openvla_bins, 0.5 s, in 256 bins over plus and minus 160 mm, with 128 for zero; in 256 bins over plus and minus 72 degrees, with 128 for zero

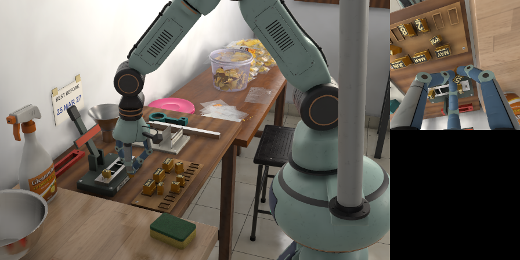R -168 98 1279, -4 89 45, -91 15 -38, 11, tips 0 -9 142, 16 4 145, -15 4 145. Base. Camera 764, 0 -89 -46

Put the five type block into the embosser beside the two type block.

96 115 154 127 77 106 0 128 128 128 128 128 128 128 128 128 128 128 128
